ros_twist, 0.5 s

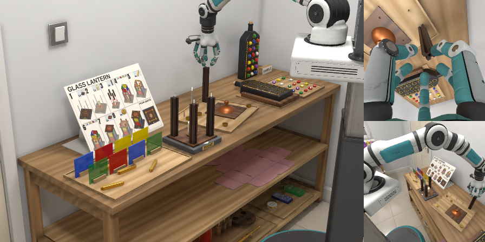R 582 -489 222, 1 -12 -99, -26 -96 12, 46, tips 0 -31 147, 29 -9 147, 18 25 146, -18 25 146, -29 -9 147. Base. Camera 100 2000 988, 22 -89 -39, -97 -24 1

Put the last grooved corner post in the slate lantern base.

twist: {linear: {x: 0.008, y: -0.027, z: -0.033}, angular: {x: 0.00, y: 0.00, z: 0.00}}
gripper: {position: 0.046}
thumb: {thumb_x: 0.000, thumb_y: 0.000, thumb_z: 0.000}
index: {index_x: 0.000, index_y: 0.000, index_z: 0.000}
middle: {middle_x: 0.000, middle_y: 0.000, middle_z: 0.000}
ring: {ring_x: 0.000, ring_y: 0.000, ring_z: 0.000}
little: {little_x: 0.000, little_y: 0.000, little_z: 0.000}
cmd_vel: {linear: {x: 0.000, y: 0.000}, angular: {z: 0.000}}
